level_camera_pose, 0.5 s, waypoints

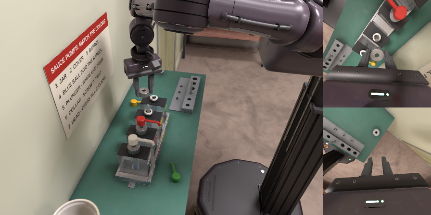R 47 442 1152, -1 100 -1, -47 0 88, 25. L -58 503 704, -1 100 0, -92 0 -39, 36. Base. Camera 1434, 0 63 77, 100 0 0
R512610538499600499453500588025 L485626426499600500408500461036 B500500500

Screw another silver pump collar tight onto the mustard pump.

R512611538 L489629420499600500405499469030
